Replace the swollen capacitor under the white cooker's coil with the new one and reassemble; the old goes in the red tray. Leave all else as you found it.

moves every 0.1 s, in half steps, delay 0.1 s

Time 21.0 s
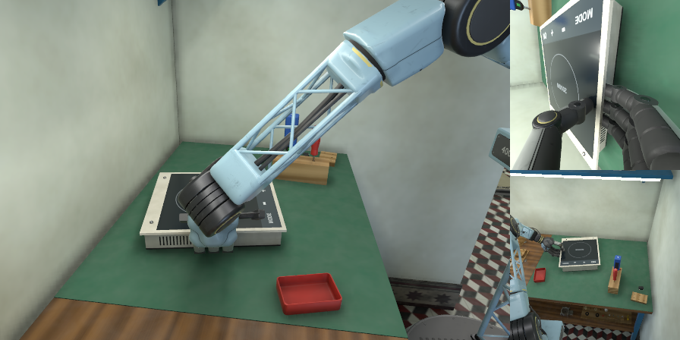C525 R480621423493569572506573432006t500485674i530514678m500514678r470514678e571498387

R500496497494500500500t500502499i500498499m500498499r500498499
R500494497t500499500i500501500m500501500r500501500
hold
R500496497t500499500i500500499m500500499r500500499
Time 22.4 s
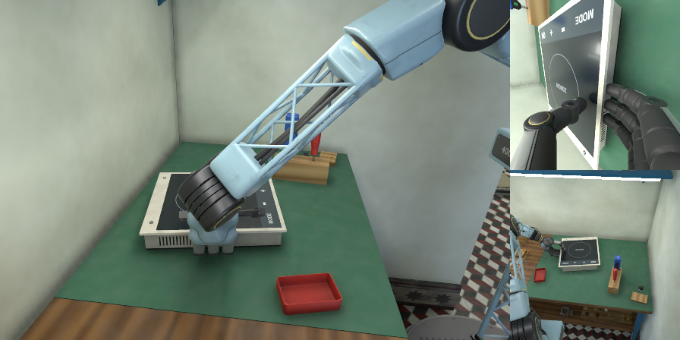C525 R479620422493570571506571430029t500473675i530525678m500525678r470525678e571496388

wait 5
R502496493t500498501i500502500m500501500r500502500
R503488473
R503472462497500500500t500498500
R503448473492500500500t500499500m500501500
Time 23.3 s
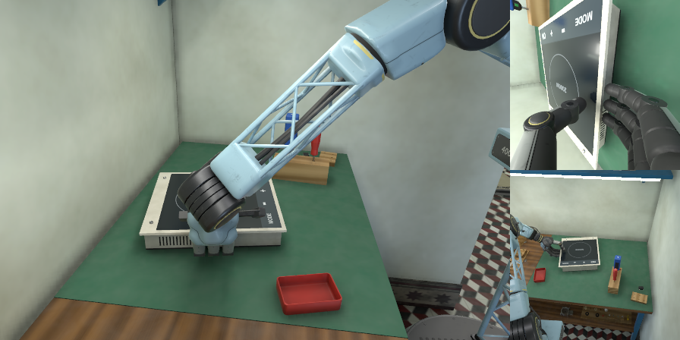C525 R480618419493571571506571430031t500472676i530526678m500526678r470526678e573495386

R506424497487506498500t500498500i500502500m500502500r500502500
R513412523483520499500t500495500i500505500m500506500r500505500
R522418548480536499500t500491500i500508500m500509500r500508500
R535436571483554499500t500489500i500510500m500511500r500511500
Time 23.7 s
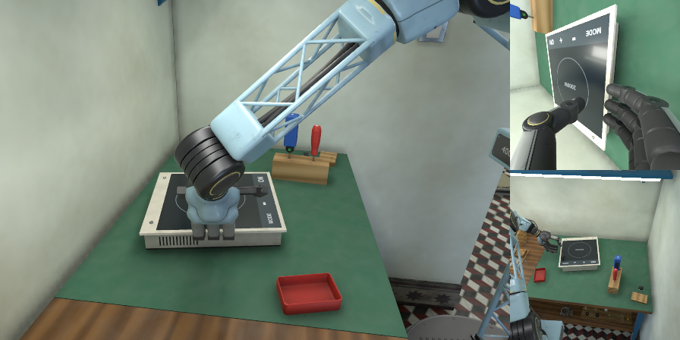C525 R482602419500577563499563423037t500469676i530530678m500529678r470529678e576481396

R543452588484568501500t500488500i500511500m500511500r500512500
R545462591484574503500t500488500i500512500m500511500r500512500
R548466594484576503500
R549466596486574505500
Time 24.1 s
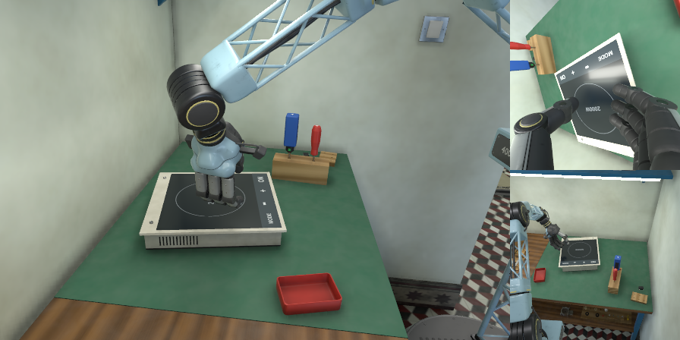C525 R493591439528585544454552428066t500455676i530544678m500544678r470544678e575475413

R548468594488574508500
R551468592491576508500
R552466593492576510500
R552466593494574511500
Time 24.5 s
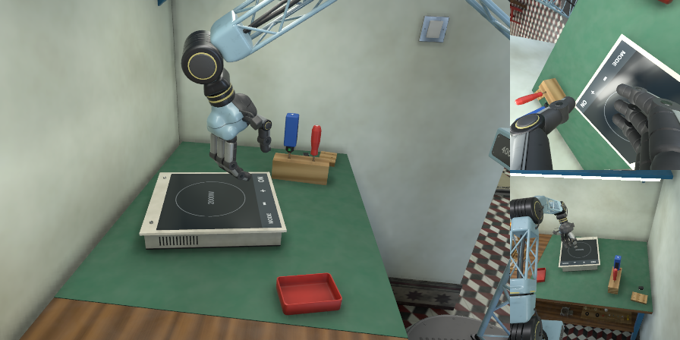C525 R502585456539590522422544456069t500453676i530546678m500545678r470546678e578468430

R554466592494572511500
R552468590495572513500
R552468590499574514500
R554468589502574514500
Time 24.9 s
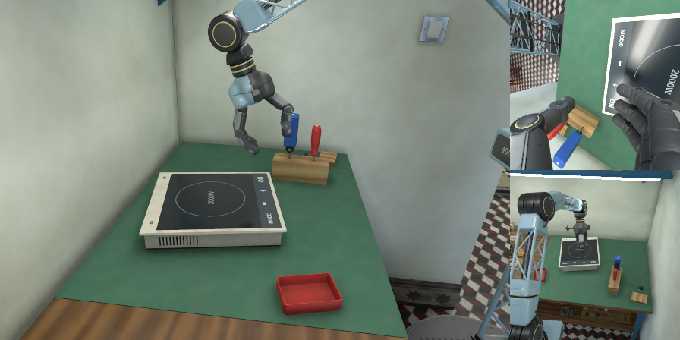C525 R513578475535594497406535503069t500453676i530546678m500545678r470546678e587457443

R552468587504572513500
R552468587505570512500
R552470587507572510500
R554476586509572510500
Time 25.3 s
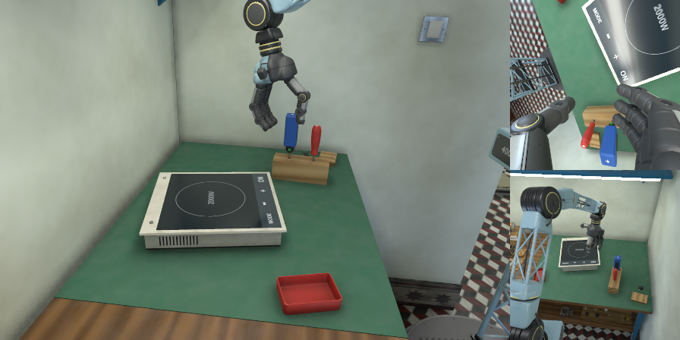C525 R526570497518597484423524559069t500453676i530546678m500545678r470546678e598447451

R553484585511570509500
R551490583512570508500
R551496580514572506500
R550502579515572502500e510490493
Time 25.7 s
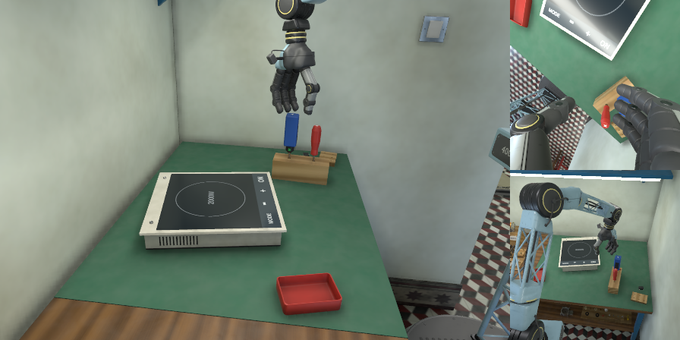C525 R536568513505599486459515590069t500453676i530546678m500545678r470546678e606442453

R547508576514568501500e499500493
R539514567513560499500
R534514558513550499500
R526512541510536499500
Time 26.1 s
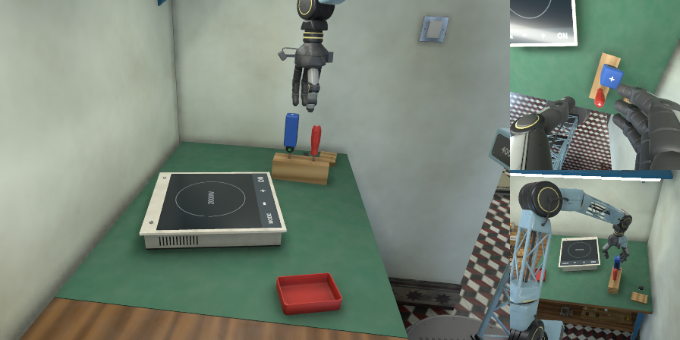C525 R545570529499600494507506600069t500453676i530546678m500545678r470546678e605442453

R516508523506522497500
R505502512504510499500
R500500503
hold
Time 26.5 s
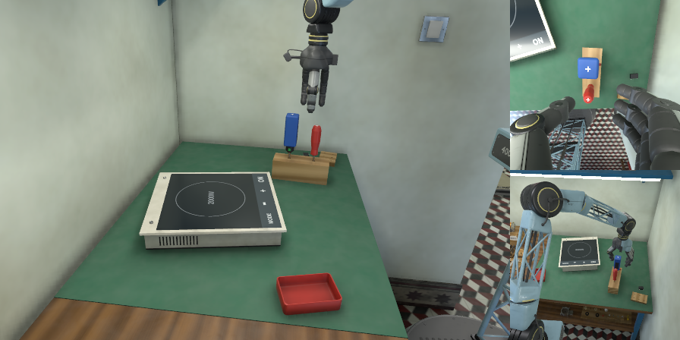C525 R548572534500600498522502598069t500453676i530546678m500545678r470546678e604443453

hold
B503500500
B514500500
B529500501
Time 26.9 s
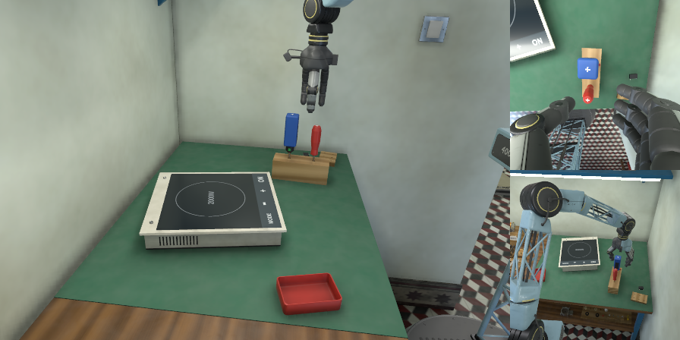C525 R547571534499600499521501598069t500453676i530546678m500545678r470546678e601443452

R494504500499500499500 B541500501
B544500501
B538500501
B524500501
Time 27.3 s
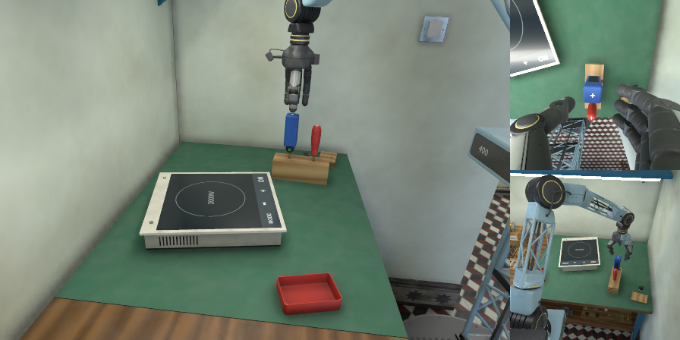C525 R530572535500600498521502598069t500453676i530546678m500545678r470546678e584443453

hold
hold
hold
hold
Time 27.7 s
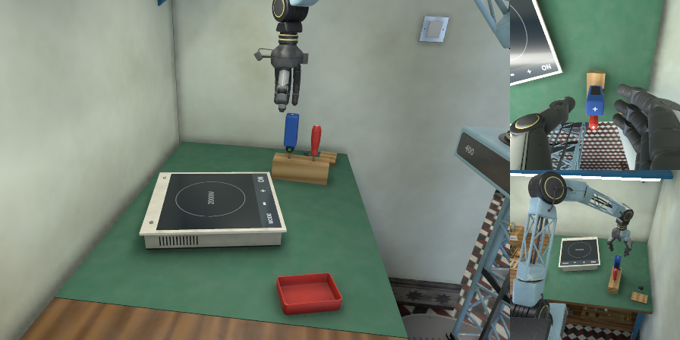C525 R526571535500600498521502598069t500453676i530546678m500545678r470546678e582443453

R514518495t500499500m500501500
R533534492499500501500t500498500i500502500m500502500r500502500
R534558490497500503500
R529578493t500498500m500502500
